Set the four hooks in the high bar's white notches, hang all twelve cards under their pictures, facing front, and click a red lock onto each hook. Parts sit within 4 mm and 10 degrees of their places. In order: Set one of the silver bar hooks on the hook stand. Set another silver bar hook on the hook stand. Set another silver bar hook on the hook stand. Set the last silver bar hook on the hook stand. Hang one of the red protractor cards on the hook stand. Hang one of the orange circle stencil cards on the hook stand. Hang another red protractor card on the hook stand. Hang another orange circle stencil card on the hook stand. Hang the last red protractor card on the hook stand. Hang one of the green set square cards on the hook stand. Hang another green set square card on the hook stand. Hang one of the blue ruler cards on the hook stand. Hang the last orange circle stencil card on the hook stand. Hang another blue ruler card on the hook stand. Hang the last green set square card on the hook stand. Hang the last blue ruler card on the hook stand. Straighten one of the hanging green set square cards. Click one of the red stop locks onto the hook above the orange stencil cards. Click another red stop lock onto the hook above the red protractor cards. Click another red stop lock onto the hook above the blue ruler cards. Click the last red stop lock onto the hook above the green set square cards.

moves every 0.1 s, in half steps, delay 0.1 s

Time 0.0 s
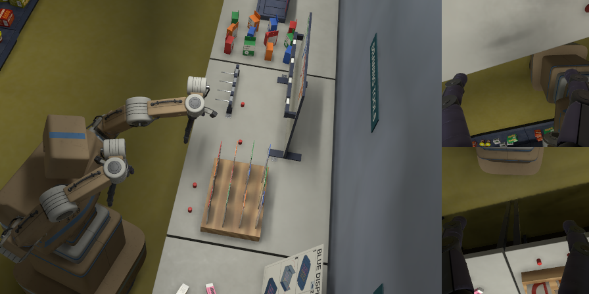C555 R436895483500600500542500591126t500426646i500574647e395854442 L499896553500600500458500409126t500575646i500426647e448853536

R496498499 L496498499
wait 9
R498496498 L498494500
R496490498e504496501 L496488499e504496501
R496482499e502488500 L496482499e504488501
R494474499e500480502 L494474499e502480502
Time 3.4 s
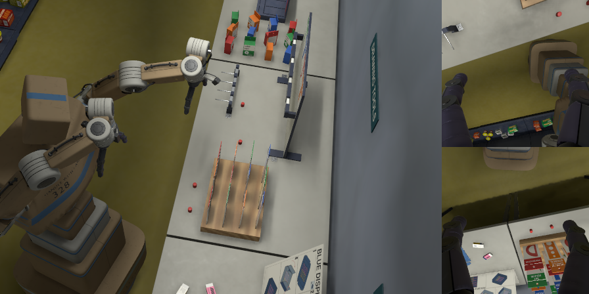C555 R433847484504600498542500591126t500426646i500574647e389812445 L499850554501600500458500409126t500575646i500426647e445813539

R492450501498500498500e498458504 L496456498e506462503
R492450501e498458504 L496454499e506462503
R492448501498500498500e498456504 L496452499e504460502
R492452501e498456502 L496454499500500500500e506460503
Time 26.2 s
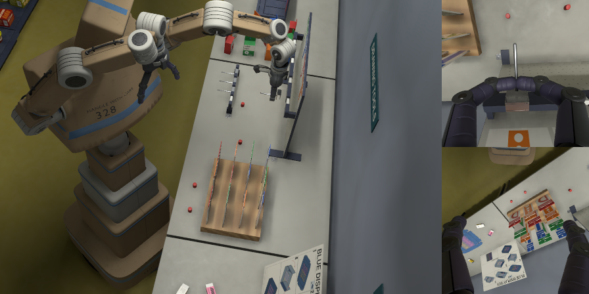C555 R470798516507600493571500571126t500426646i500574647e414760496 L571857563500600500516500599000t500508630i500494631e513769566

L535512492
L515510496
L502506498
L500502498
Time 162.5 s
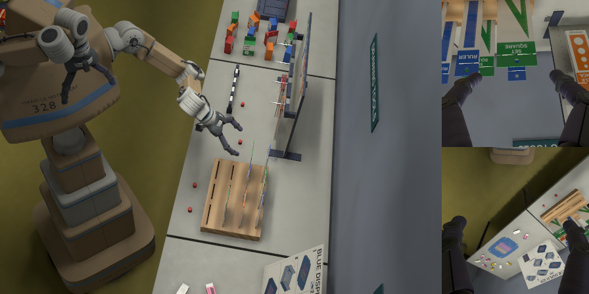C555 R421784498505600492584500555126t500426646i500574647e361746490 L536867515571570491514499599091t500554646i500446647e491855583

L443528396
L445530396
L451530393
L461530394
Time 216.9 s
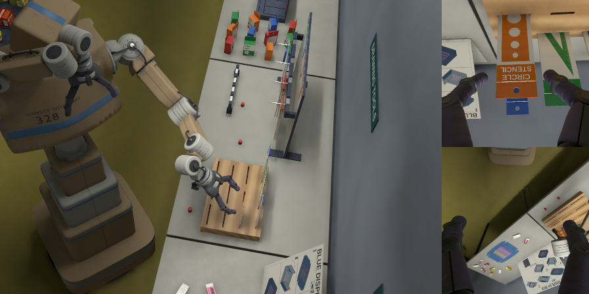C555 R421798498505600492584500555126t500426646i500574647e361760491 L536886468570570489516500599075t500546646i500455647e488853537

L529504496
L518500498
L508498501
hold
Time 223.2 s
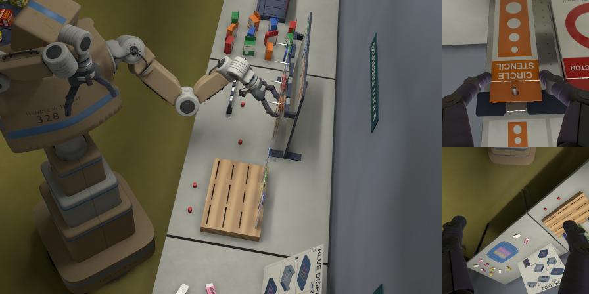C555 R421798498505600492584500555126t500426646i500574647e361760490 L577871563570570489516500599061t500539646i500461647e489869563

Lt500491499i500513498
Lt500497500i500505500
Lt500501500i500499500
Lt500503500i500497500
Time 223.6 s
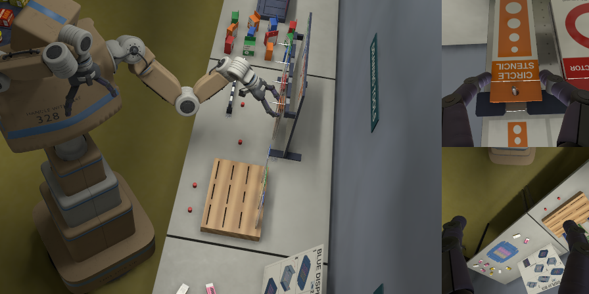C555 R421798498505600492584500555126t500426646i500574647e361760490 L577871563570570489516500599062t500539646i500461647e489869563

Lt500505500i500495500
Lt500507500i500494500
Lt500505500
Lt500502500i500498500
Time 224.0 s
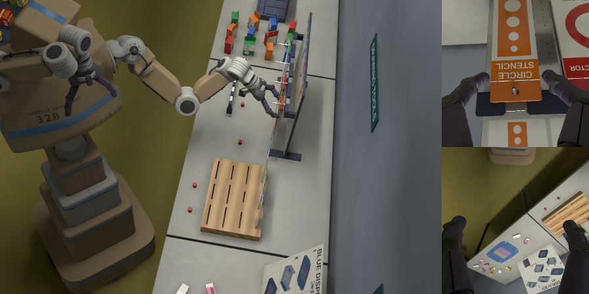C555 R421798498505600492584500555126t500426646i500574647e361760490 L577871563570570489516500599073t500545646i500456647e489869563

hold
L486496502
L473498505t500495500i500504500
L453510504t500498500i500502500
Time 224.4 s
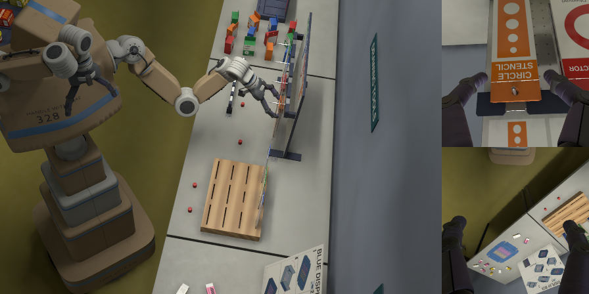C555 R421798498505600492584500555126t500426646i500574647e361760490 L576871563570570489516500599075t500546646i500454647e489869563

L442524498t500495500i500508500
L443532474t500495500i500505500
L455528446i500505500
L468516417t500495500i500504500
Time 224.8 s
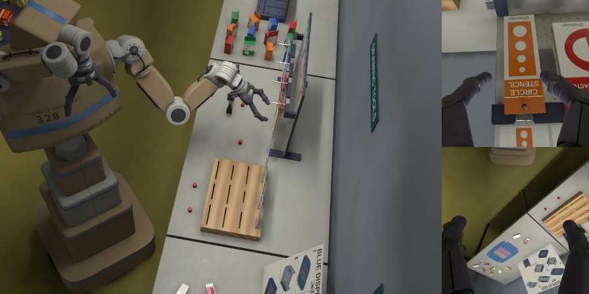C555 R420798498505600492584500555126t500426646i500574647e361760490 L565876560571570489516500599063t500540646i500461647e481874555

L475504394t500498500i500505500
L479498384t500494499i500511498
L479498380t500498500i500503500
L479498384t500499500i500499500e531480506
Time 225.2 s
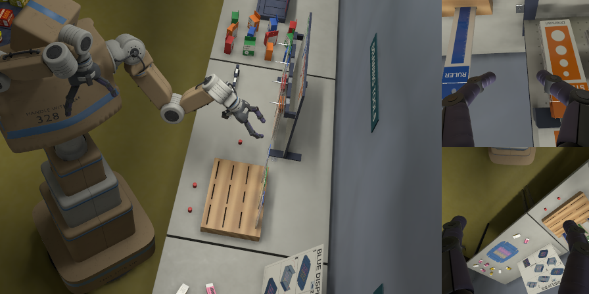C555 R421798498505600492584500555126t500426646i500574647e361760490 L561878538570570490515499599051t500535646i500468646e478879561

L480496392e533472492
L485494415e528474489
L489494444498500502500e521480495
L493496473e511488495
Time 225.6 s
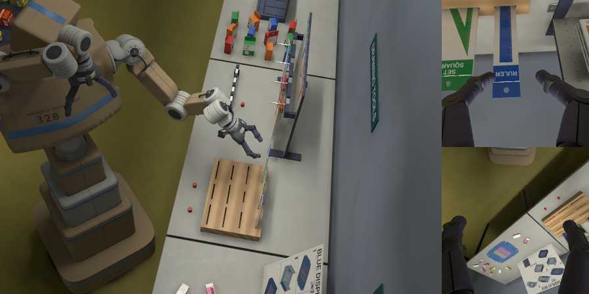C555 R421798497505600492584500555126t500426646i500574647e361760490 L558878518570570490515499599054t500535646i500465647e483874562

hold
hold
hold
L504498499
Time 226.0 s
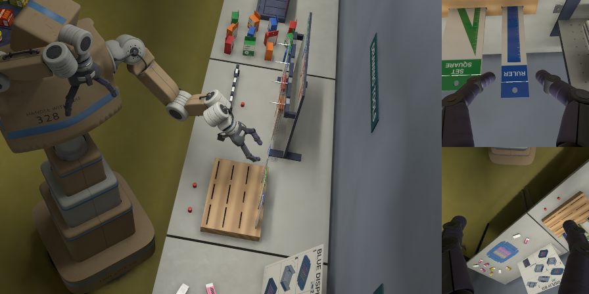C555 R421798498505600492584500555126t500426646i500574647e361760490 L557878516570571489515500599054t500535646i500465647e484873561

L515500496500502500500
L527504495
L533506494
L529504496
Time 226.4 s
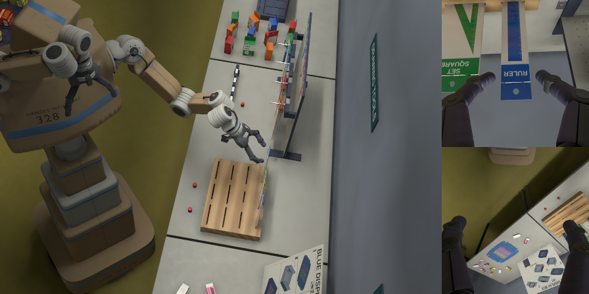C555 R421798498505600492584500555126t500426646i500574647e361760490 L562879515570571489516500599054t500535646i500465647e488871563

L518500498
L506498499
L500496500
hold
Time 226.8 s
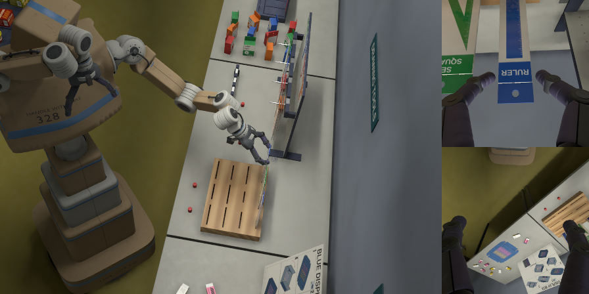C555 R421798498505600492584500555126t500426646i500574647e361760490 L566880514570571489516500599054t500535646i500465647e492867566

Lt500495500i500505500
hold
Li500505500
Lt500495500i500505500
Lt500495500i500505500
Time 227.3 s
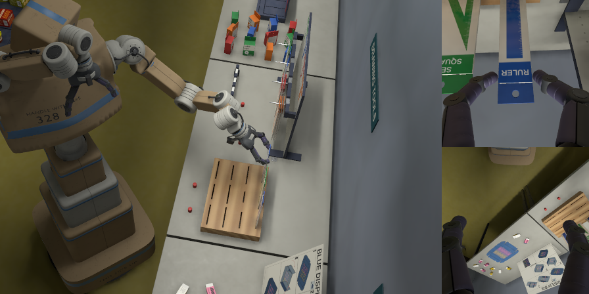C555 R421798498505600492584500555126t500426646i500574647e361760490 L566880514570571489516500599046t500531646i500469647e492867566

Lt500499500i500501500
Lt500497499i500507498
Lt500493498i500513497
Lt500490498i500516496
hold
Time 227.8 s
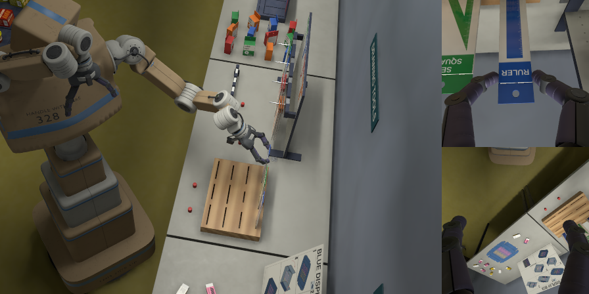C555 R421798498505600492584500555126t500426646i500574647e361760490 L566880514570571489516500599041t500529646i500472646e492867566

Lt500489497i500515496
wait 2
L496486501
L496474501
L496458501
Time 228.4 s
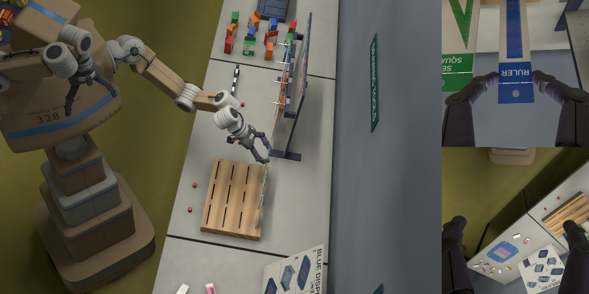C555 R421798498505600492584500555126t500426646i500574647e361760490 L566879514570571489516500599041t500529646i500472646e492867565

L496444501
L495436505
L492432513
L486442532500500498500
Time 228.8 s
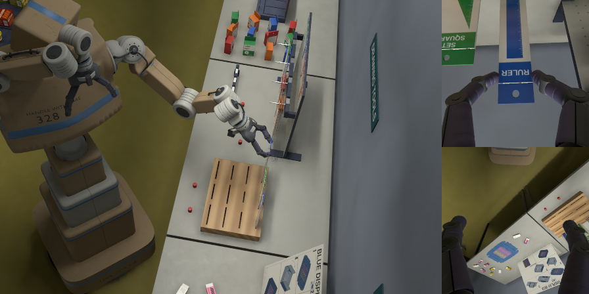C555 R421798498505600492584500555126t500426646i500574647e361760490 L566869515570571488516500599041t500529646i500472646e491866558

L478452558
L469464585
L465474602
L467484613
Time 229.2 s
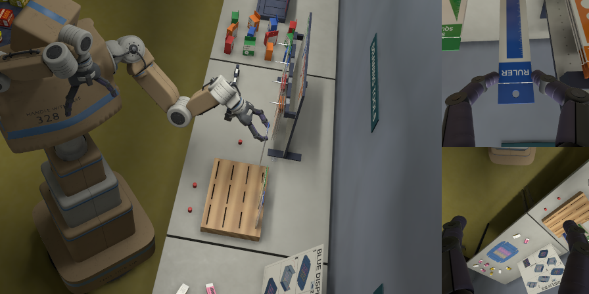C555 R421798498505600492584500555126t500426646i500574647e361760490 L561860528570570488517501599041t500529646i500472646e486866548

L477494616
L491506618
L503512617e512492504
L511518620e523488513
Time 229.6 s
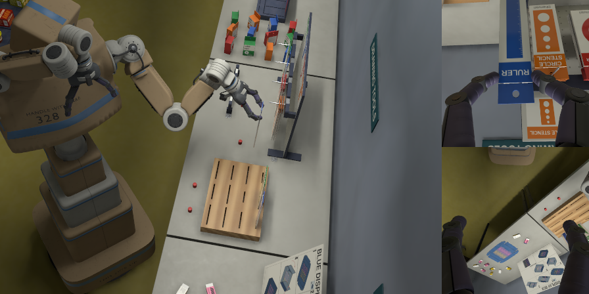C555 R421798498505600492584500555126t500426646i500574647e361760490 L558861551570571487517501599041t500529646i500472646e481867543

L515518619e531486522
L515520619e536486533
L515520621e541484542
L515518621e544484552
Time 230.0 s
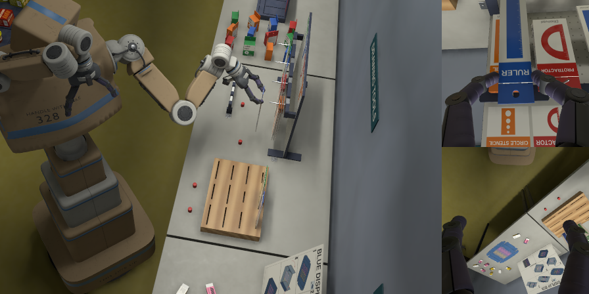C555 R421798498505600492584500555126t500426646i500574647e361760490 L561866574570571487517501599041t500529646i500472646e486863545

L517518621e542486564
L517518619e539490574
L515518619e534494581
L513516615e527498588
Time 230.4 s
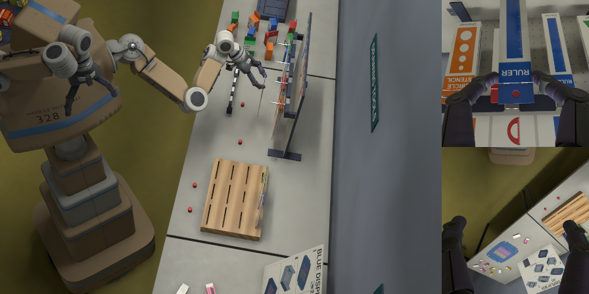C555 R421798498505600492584500555126t500426646i500574647e361760490 L565871598570571487517501599041t500529646i500472646e495859556

L513514604e517500585
L510510582e509504572
L505504553e502506549
L501498526e499506526
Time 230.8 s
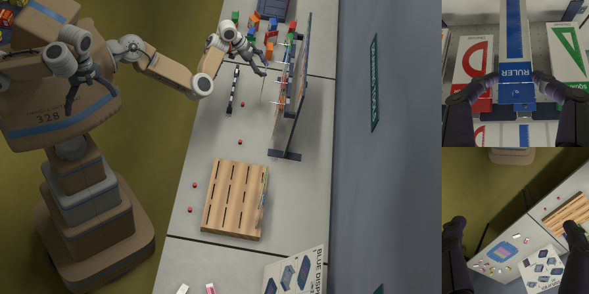C555 R421798498505600492584500555126t500426646i500574647e361760490 L568875617570571488517501599041t500529646i500472646e500858571

L497494510502498498500e496504512
hold
hold
L500492502
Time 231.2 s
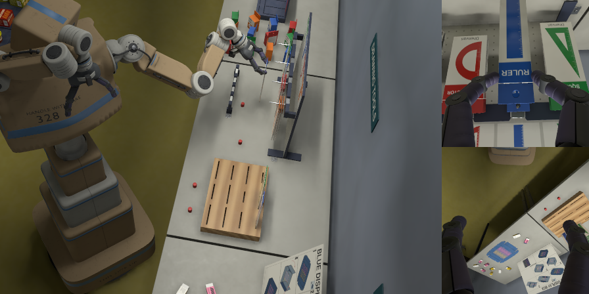C555 R421798497505600492584500555126t500426646i500574647e361760490 L568875619570570489516500599041t500529646i500472646e500858574

L506486501
L512478500
L520476499
L527480497
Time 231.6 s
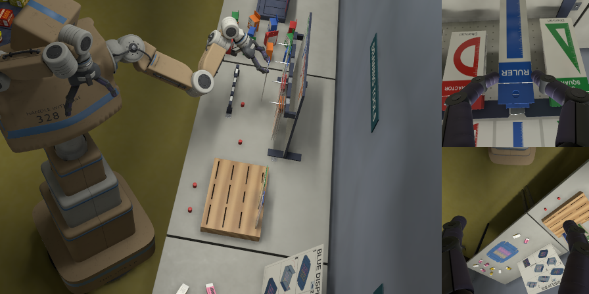C555 R421798498505600492584500555126t500426646i500574647e361760490 L571873619570570489516500599041t500529646i500472646e500857575

L533486496
L541490493
L547492494
L543494494
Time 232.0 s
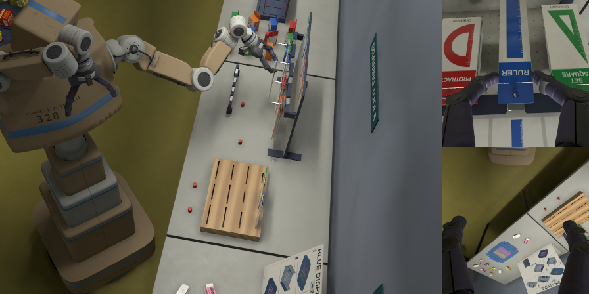C555 R421798498505600492584500555126t500426646i500574647e361760490 L579871617570571489516500599041t500529646i500472646e500858581

L537494493
L525496495
L512496498
hold
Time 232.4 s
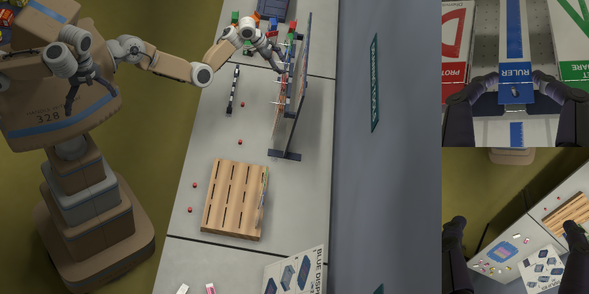C555 R421798498505600492584500555126t500426646i500574647e361760490 L586871616570571489516500599041t500529646i500472646e499857587

L498494500
hold
hold
Lt500492498i500511497
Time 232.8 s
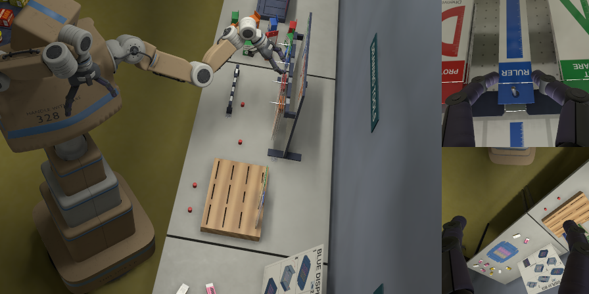C555 R421798498505600492584500555126t500426646i500574647e361760490 L587870616570570489516500599041t500529646i500472646e499857587

Lt500497499i500504499
Lt500501500i500499500
Lt500503500i500497500
Lt500505500i500495500
Lt500506500i500494500
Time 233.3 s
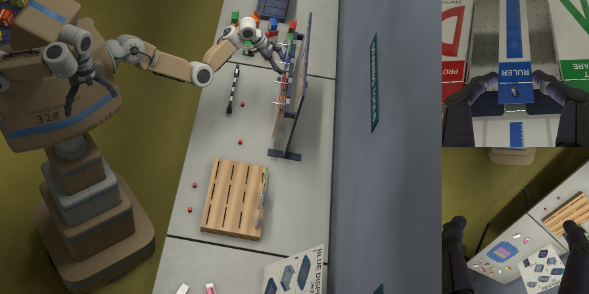C555 R421798498505600492584500555126t500426646i500574647e361760490 L587870616570570489516500599044t500531646i500470646e499857587

Li500496500
Lt500502500
L494496501
L486496502
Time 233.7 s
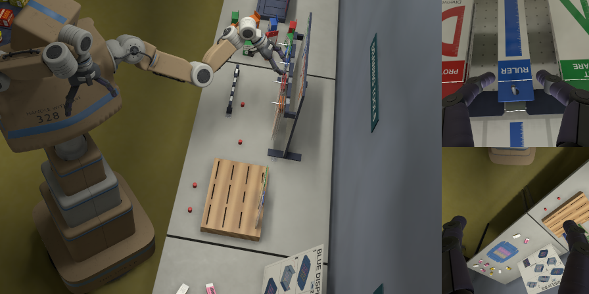C555 R421798498505600492584500555126t500426646i500574647e361760490 L587870616570570489516500599055t500536646i500465646e499857587

L473496505t500506500i500494500
L451502506t500518500i500482500
L431508505
L423514488
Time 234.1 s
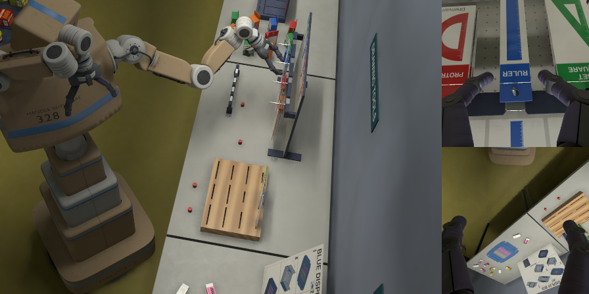C555 R421798498505600492584500555126t500426646i500574647e361760490 L582871617571570489516500599066t500542646i500460647e499858584

L430516465
L446514433
L464508407
L476506390
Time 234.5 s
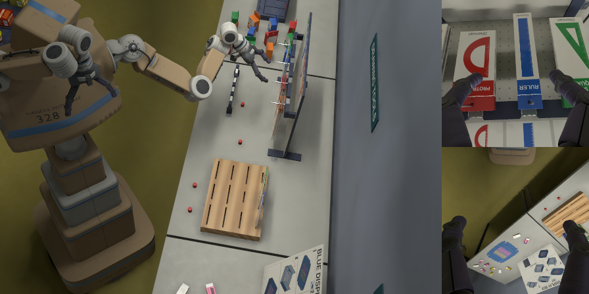C555 R421798498505600492584500555126t500426646i500574647e361760490 L569874610571570489516499599090t500554646i500447646e498859568

L481504385
L481504383
L483502383
L483504383
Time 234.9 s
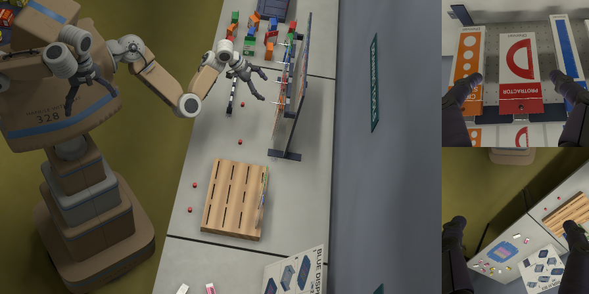C555 R421798498505600492584500555126t500426646i500574647e361760490 L565876587570570490515499599090t500554646i500447646e488867553

L485504385
L485504385
L483502383e474532531
L483504381
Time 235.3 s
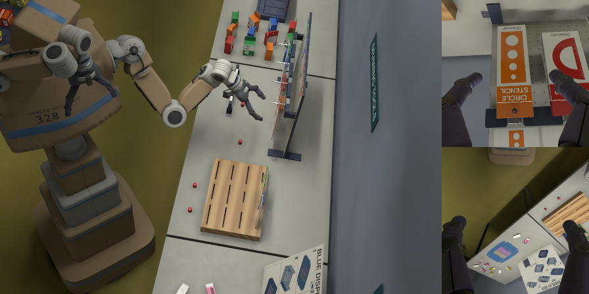C555 R421798498505600492584500555126t500426646i500574647e361760490 L562877563570570490515499599090t500554646i500447646e476877554

L485504383
L483504381498502502500
L483504381
L483504381
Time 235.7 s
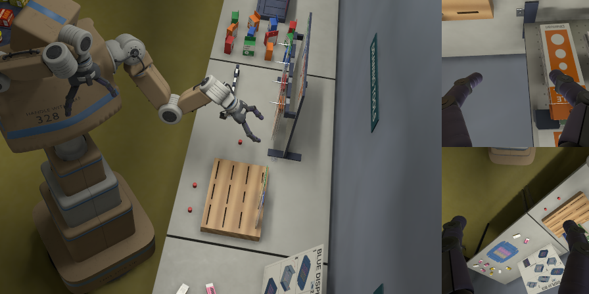C555 R421798498505600492584500555126t500426646i500574647e361760490 L559879538570570490515499599090t500554646i500447646e476880563

L485504383
L485502383
L484502387
L486502393
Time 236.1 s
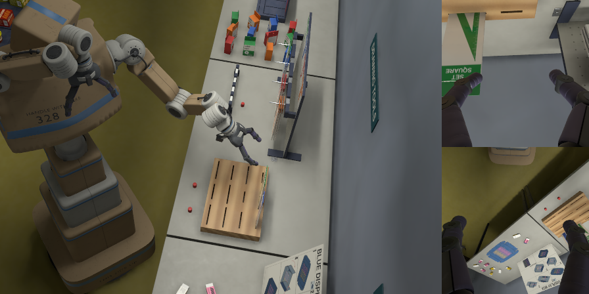C555 R421798498505600492584500555126t500426646i500574647e361760490 L556880514570571490515499599090t500554646i500447646e485873563

L488500408
L491498430
L496496455
L499496480
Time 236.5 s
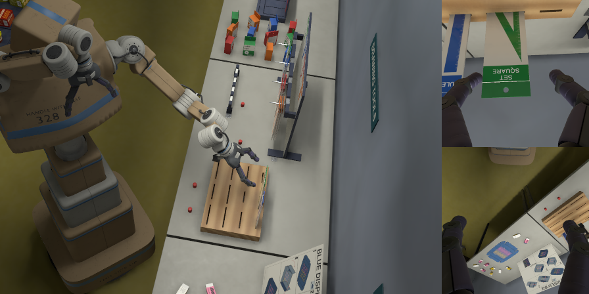C555 R421798497505600492584500555126t500426646i500574647e361760491 L553882494570571489515499599090t500554646i500447646e491864556

hold
hold
hold
L504498501
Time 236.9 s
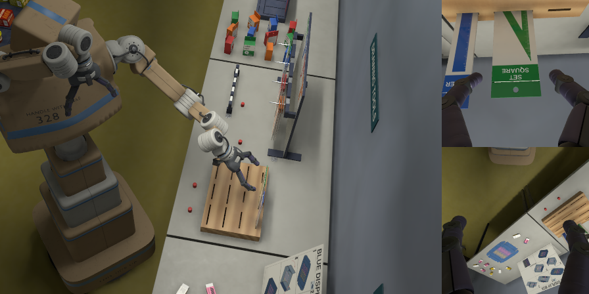C555 R421798498505600492584500555126t500426646i500574647e361760491 L553882491570571489516500599090t500554646i500447646e492863555

L514502498
L527504495
L533506496
L531504498
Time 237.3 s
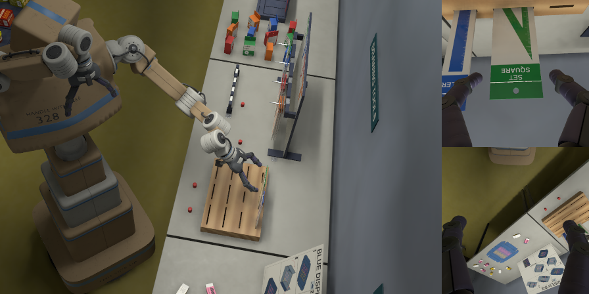C555 R421798498505600492584500555126t500426646i500574647e361760490 L557883490570571489516500599090t500554646i500447646e494860555

L518502498
L508498499
hold
hold
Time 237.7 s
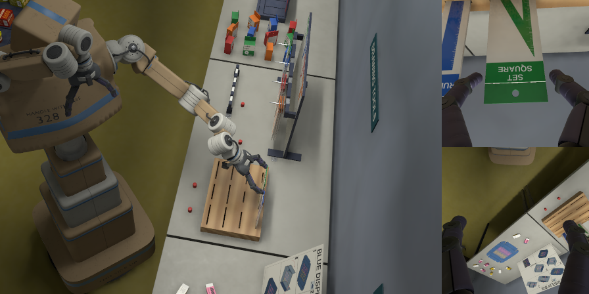C555 R421798498505600492584500555126t500426646i500574647e361760491 L562884490570571489516500599090t500554646i500447646e496857555

Lt500491500i500506500
hold
Lt500493500
Lt500502500i500501500
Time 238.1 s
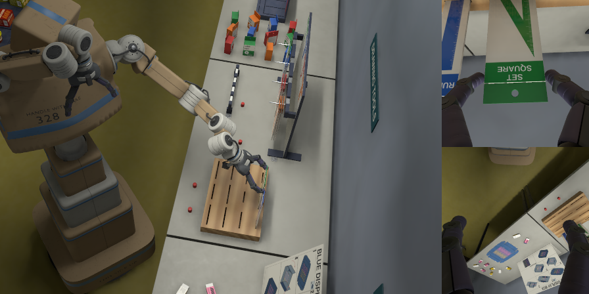C555 R421798498505600492584500555126t500426646i500574647e361760491 L562884490570571489516500599080t500547646i500451646e496857555

Lt500501500i500507500
Lt500496500i500513500
Lt500491500i500517499
Lt500490500i500514500
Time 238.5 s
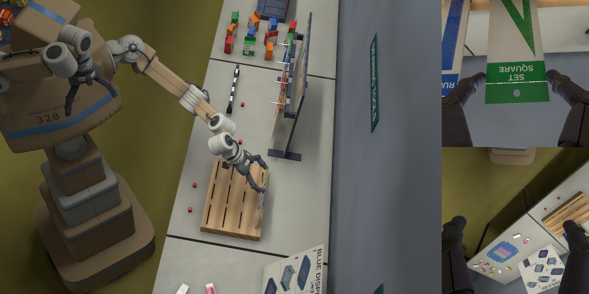C555 R421798498505600492584500555126t500426646i500574647e361760491 L562884490570571489516500599078t500549646i500454646e496857555

Lt500487500i500516499
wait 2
L496486501t500488499
L496476501
L496458501
L496444501
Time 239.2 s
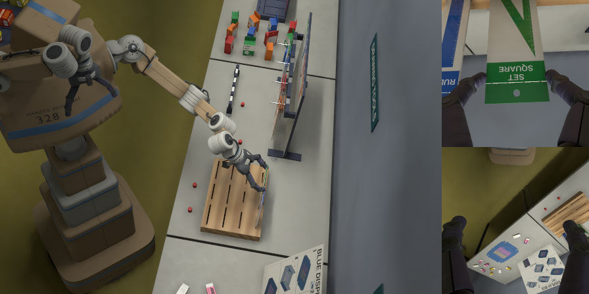C555 R421798498505600492584500555126t500426646i500574647e361760491 L562882490570571489516500599077t500548646i500454647e496857555

L495434505
L494436513
L493444535
L490458561
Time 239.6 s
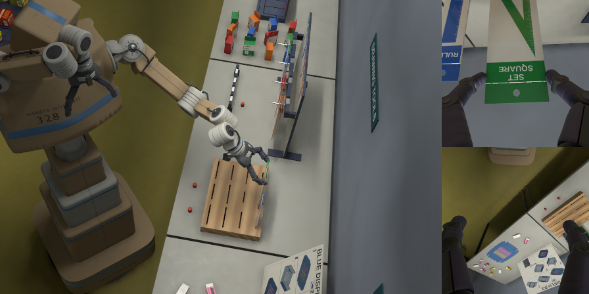C555 R421798498505600492584500555126t500426646i500574647e361760491 L562871491570571488516500599077t500548646i500454647e495855551

L488474589
L488484607
L487488619
L486488621e457540492
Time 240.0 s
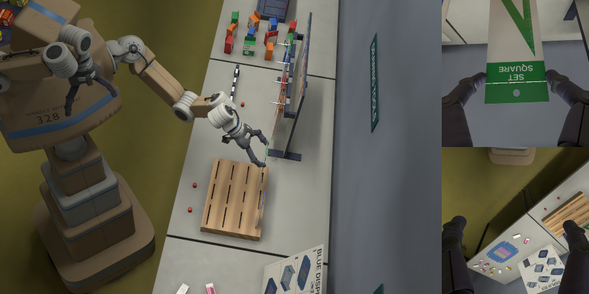C555 R421798498505600492584500555126t500426646i500574647e361760491 L560865507570571488517501599077t500548646i500454647e489864552

L486488621
L486490621
L488490621
L489490620
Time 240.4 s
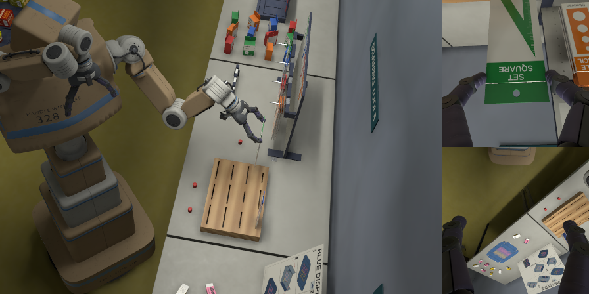C555 R421798498505600492584500555126t500426646i500574647e361760490 L558864532570571488517501599077t500548646i500454647e480871548

L492494620
L499498619
L508502622502498498500e528478504
L513504619
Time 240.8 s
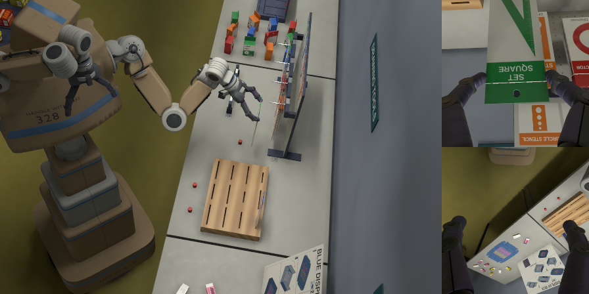C555 R421798498505600492584500555126t500426646i500574647e361760490 L557864556569571488517501599077t500548646i500454647e480869544

L517508617
L519510619
L519508619
L519508619
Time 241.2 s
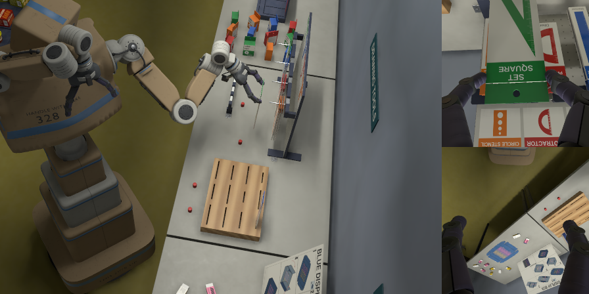C555 R421798498505600492584500555126t500426646i500574647e361760490 L561867580570571488517500599077t500548646i500454647e488863548

L519508619
L519508621
L517508619
L517508619
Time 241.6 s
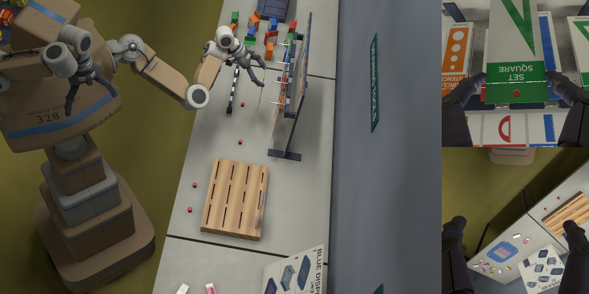C555 R421798498505600492584500555126t500426646i500574647e361760490 L565870603570571488517501599077t500548646i500454647e497859561

L519510619502498498500
L519510617
L518508611
L515506605
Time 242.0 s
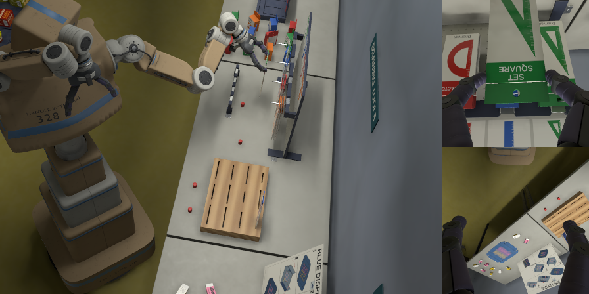C555 R421798498505600492584500555126t500426646i500574647e361760490 L569873627570571488517500599077t500548646i500454647e501856582

L510502578
L505498551
L501496524
hold
